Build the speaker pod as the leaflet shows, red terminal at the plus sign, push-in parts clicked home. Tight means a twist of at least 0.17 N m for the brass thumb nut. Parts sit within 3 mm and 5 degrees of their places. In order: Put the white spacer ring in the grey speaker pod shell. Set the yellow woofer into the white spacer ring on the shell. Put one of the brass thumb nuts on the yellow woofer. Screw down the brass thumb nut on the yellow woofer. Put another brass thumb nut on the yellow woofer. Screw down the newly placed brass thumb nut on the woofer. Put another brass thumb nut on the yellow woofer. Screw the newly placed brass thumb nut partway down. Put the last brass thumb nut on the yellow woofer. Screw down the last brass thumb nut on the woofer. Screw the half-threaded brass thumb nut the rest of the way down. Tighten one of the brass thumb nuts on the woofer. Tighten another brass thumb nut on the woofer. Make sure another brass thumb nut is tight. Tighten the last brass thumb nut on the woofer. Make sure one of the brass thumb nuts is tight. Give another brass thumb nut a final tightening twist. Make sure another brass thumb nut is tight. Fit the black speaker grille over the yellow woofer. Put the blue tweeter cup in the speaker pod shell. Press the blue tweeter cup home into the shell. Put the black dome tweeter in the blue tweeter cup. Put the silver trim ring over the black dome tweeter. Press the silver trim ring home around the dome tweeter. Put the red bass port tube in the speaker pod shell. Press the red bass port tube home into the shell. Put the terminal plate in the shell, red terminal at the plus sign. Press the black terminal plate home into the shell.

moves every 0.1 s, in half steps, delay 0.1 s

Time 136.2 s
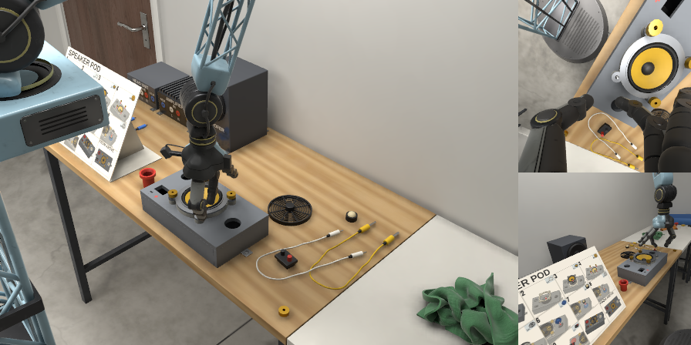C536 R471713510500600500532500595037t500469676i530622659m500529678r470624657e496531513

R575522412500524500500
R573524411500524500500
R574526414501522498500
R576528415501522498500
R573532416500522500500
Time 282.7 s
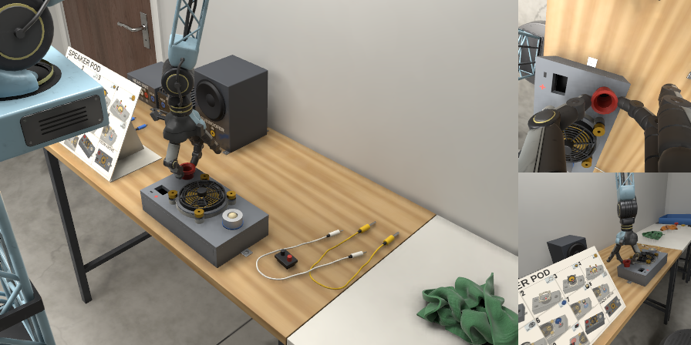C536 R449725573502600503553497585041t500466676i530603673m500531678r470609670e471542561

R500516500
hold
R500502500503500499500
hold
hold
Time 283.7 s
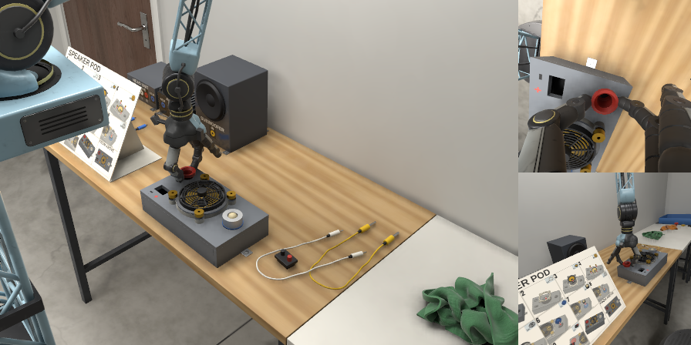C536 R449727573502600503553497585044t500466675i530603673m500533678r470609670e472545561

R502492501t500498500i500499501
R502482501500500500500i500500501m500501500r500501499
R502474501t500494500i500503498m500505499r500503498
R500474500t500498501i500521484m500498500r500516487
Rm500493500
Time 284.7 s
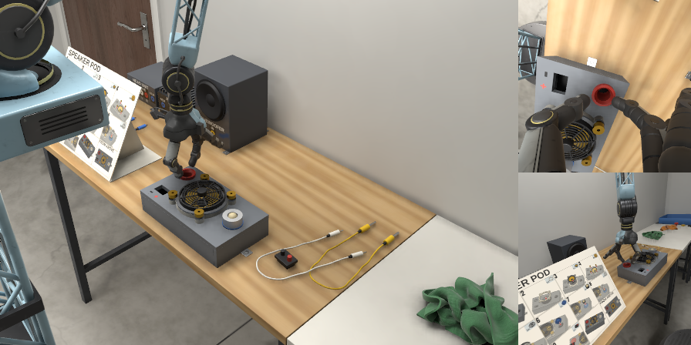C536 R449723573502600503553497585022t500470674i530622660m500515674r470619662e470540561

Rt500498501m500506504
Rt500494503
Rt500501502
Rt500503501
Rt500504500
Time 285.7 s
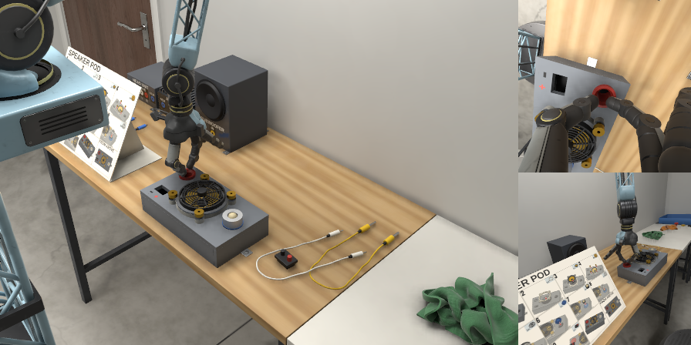C536 R449725573502600503553497585000t500483673i530622659m500505672r470622659e470542561

R500520500t500494503m500516506
R500524500500500500500i500503497r500503497
R501530503t500492505
R501534503t500490505m500506502
R503534504t500488507i500504496m500505502
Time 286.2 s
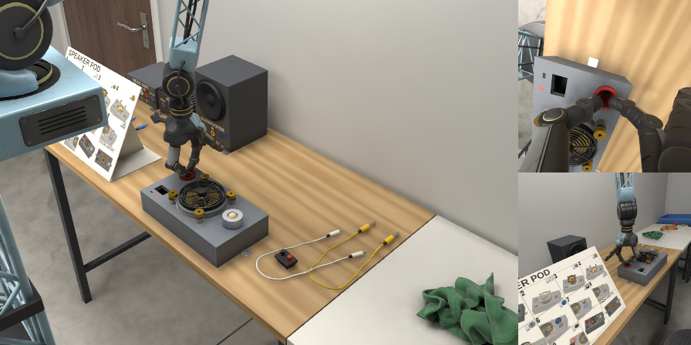C536 R449726572501600501554498584009t500485671i530622659m500517677r470622659e469543563

Rt500486507m500506502
Rt500484508
Rt500483509m500507503
Rt500481509m500508503
R503526504t500479509
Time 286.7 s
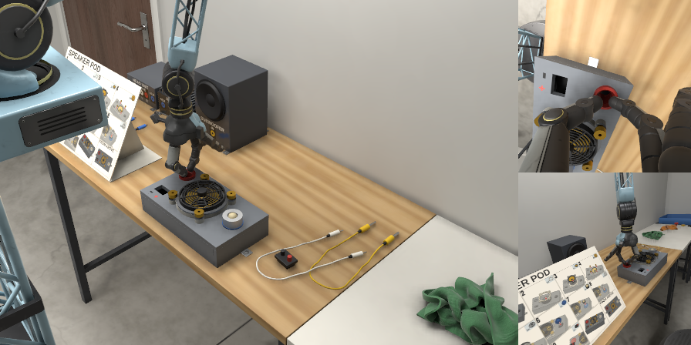C536 R449726572501600501553499584009t500485672i530622659m500517677r470622659e468542564

R503512504t500478509m500509503
R503490499t500473509m500513503
R504464493t500469507m500518503
R517446475502504501500t500469503m500512500
R539440457502506501500t500494497m500507499
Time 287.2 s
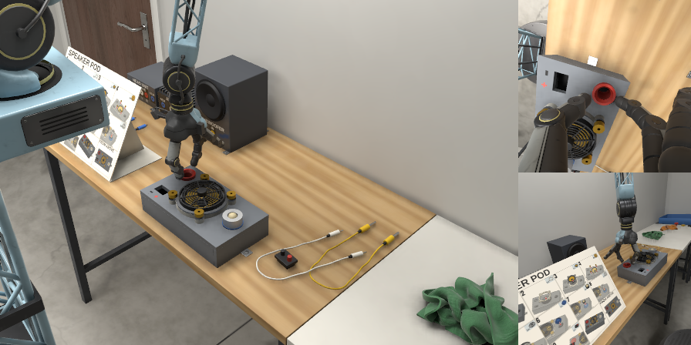C536 R451719571501600502554498584054t500456681i530622659m500533680r470622659e467536561

R563454437500510500500t500505495m500503498
R576468424500512500500t500510496
R579480419500512500500e566480408
R578488416500512500500e568488404
R580494417500514500500e562494408
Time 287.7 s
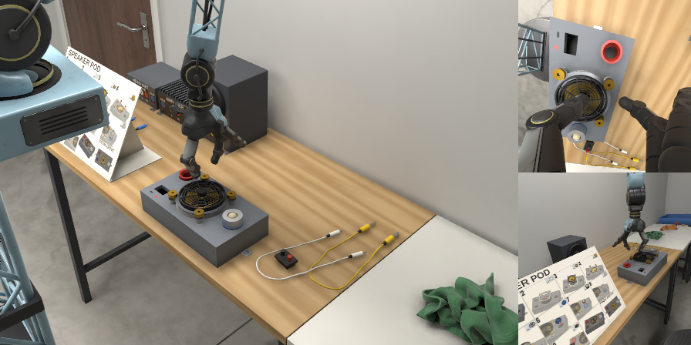C536 R468711553502600502562497579051t500461676i530622659m500536678r470622659e481527540

R581500418500514500500e551496416
R581504420500514500500
R581508418501512498500
R581512418501512498500
R578518416500512500500
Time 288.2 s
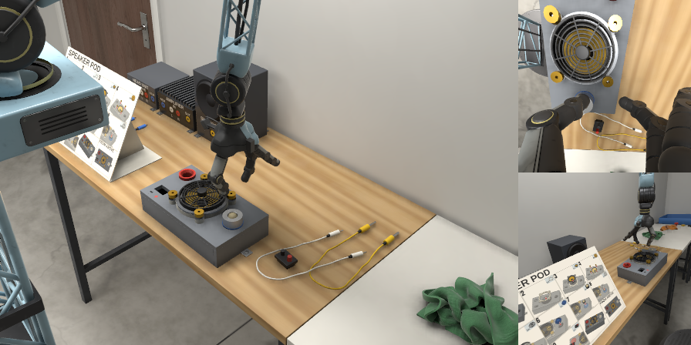C536 R488712532502600502570497571051t500462676i530622659m500536678r470622659e493528519

R577522418500512500500
R578528420500512500500
R577534422501512498500
R574542423500512500500
R567554428498512499500
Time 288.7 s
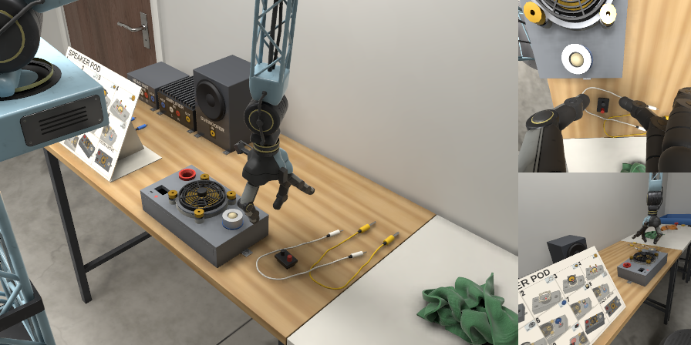C536 R507720512502600503577497564051t500462676i530622659m500536678r470622659e502535501

R559568440499510497500
R541570458501508498500
R523558476
R508534493
R500516500
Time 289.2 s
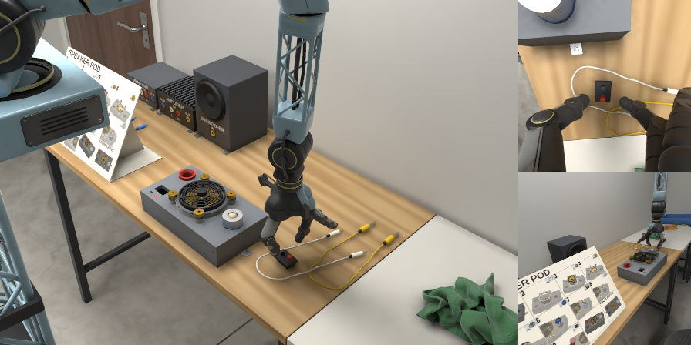C536 R516734503502600503580497559051t500462676i530622659m500536678r470622659e509549493

hold
hold
hold
R497508501
R496520498
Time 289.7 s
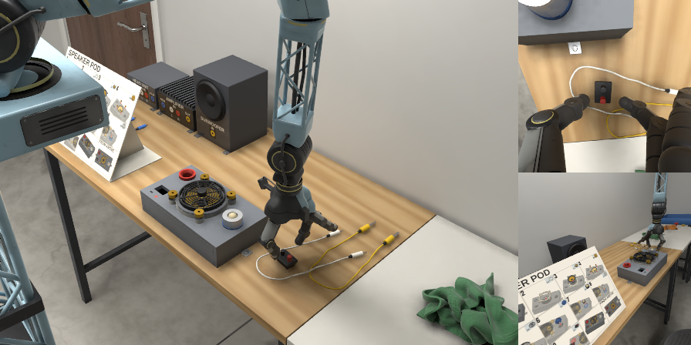C536 R516735503503600502580496559051t500462676i530622659m500536678r470622659e509550493

R498530499
R500534500
R499530502
R498526499t500503500i500503498m500498500r500502498
R501516498t500506500m500495500
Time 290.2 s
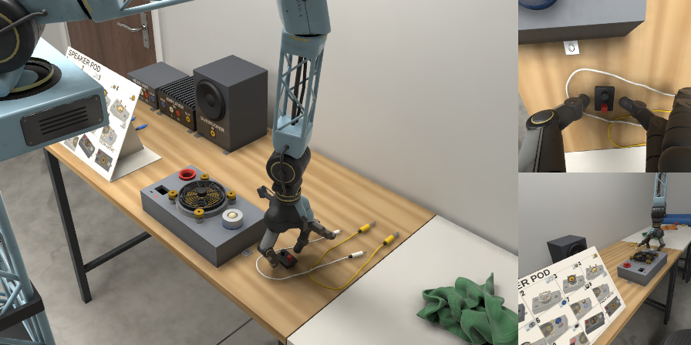C536 R516742503503600502580497559050t500462676i530623659m500536678r470622659e511558492

R500508500t500509500m500491500
Rt500511500m500489500r500503497
Rt500506500m500495500
Rt500506500m500495500
Rt500505498i500499501m500493498r500503497
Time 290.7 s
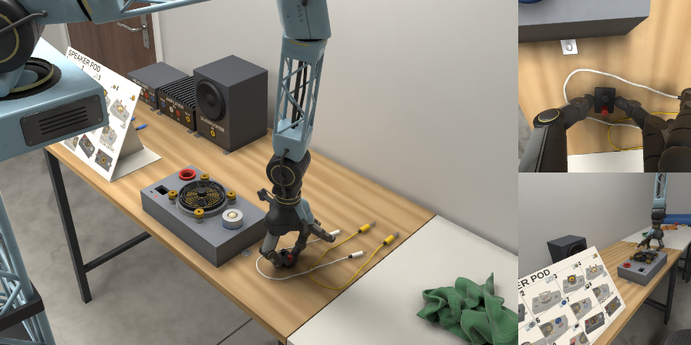C536 R516743503503600502580496559033t500471677i530624657m500527678r470621661e511559492

Rt500510497i500493506m500485495r500499500
Rt500513495m500478492r500495504
Ri500492506r500493505
Rt500514495i500492506m500478492r500495504
Ri500492506r500497502
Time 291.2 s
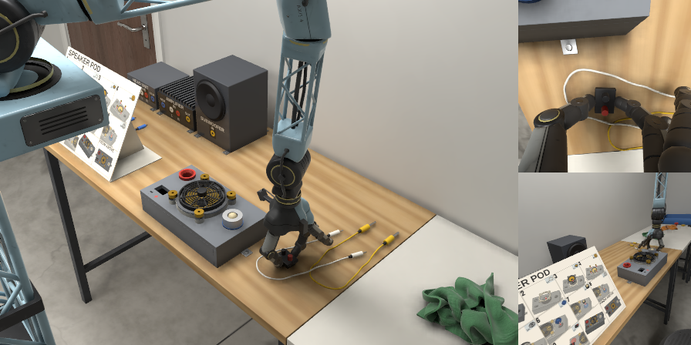C536 R516743503503600502580496559030t500473676i530615664m500526678r470610669e511559492

R500492500i500492505r500499500
R500476500i500492505r500499501
R495450502i500492505r500496502
R487420507i500492505r500494503
R470404519i500492505r500496502
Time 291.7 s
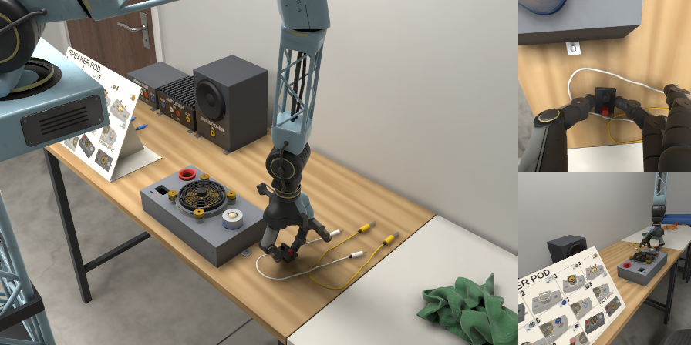C536 R515735503503600503580496559030t500473676i530603672m500526678r470605672e509550492

R450408533500498500500i500494503r500495503
R428422545500496500500r500494503e465424530
R419436554e466438537
R411446556499496502500i500497501r500497501e469450540
R408456559499496502500r500498501e471462544
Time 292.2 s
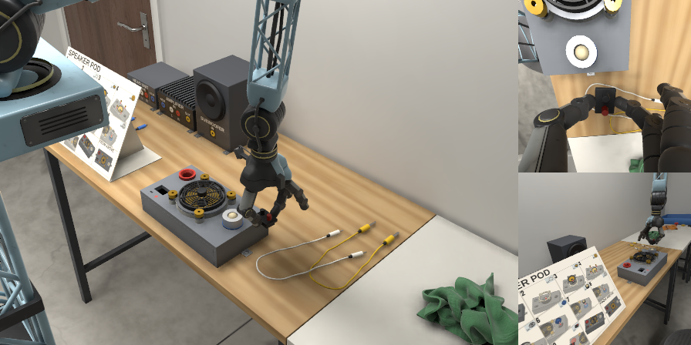C536 R499716514504600503579496561030t500473676i530597676m500526678r470598675e500531499

R405464560499496502500r500497501e476470544
R405470560500496500500
R403476563500496500500
R402482565500496500500
R401488564499496502500
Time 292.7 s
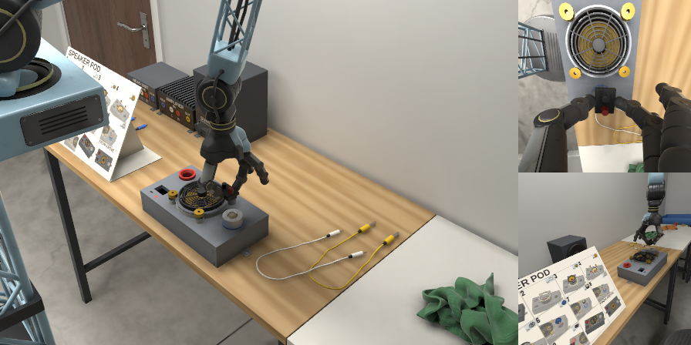C536 R475708530504600503577495564030t500473676i530595676m500526678r470594676e495526512

R402492563501494503500e481512560
R402498563e486522560
R402504563502496501500e485532566
R403514563500496500500e484544577
R403526563500496500500
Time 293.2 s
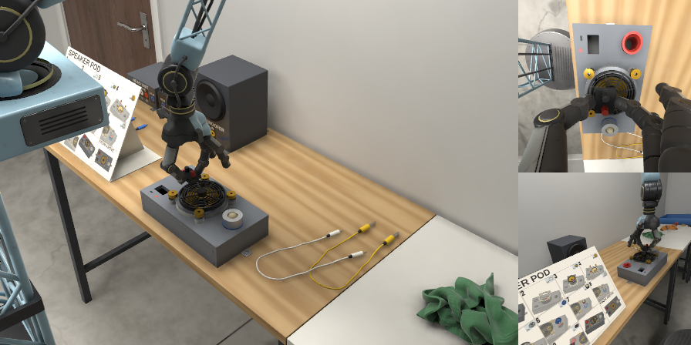C536 R450709545503600503574496567030t500473676i530595676m500526678r470594676e490532529

R411542556502496501500
R424560549502496501500
R446564536
R470556521e504574531
R489536508e509548509
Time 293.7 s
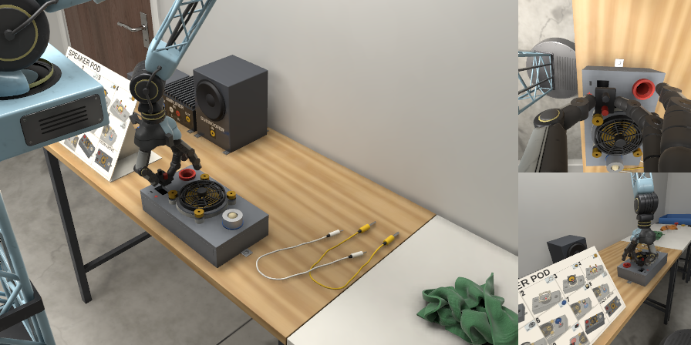C536 R434722556503600503573496568030t500473676i530595676m500526678r470594676e488551545

Re507522499
R501502498
hold
hold
R501504498
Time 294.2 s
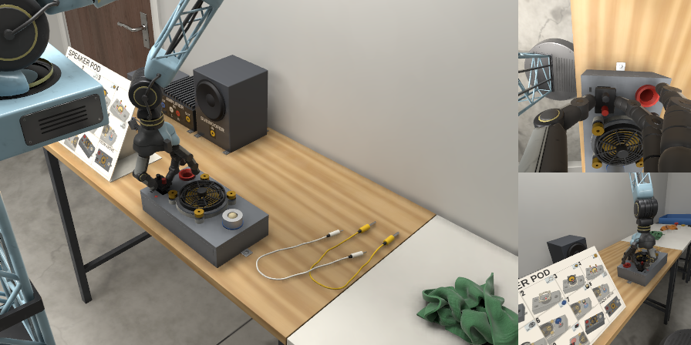C536 R433724556503600503573496568030t500473676i530595676m500526678r470594676e489554545

R500508496500498500500
R499512497
R499510497
R500510500
R500510500
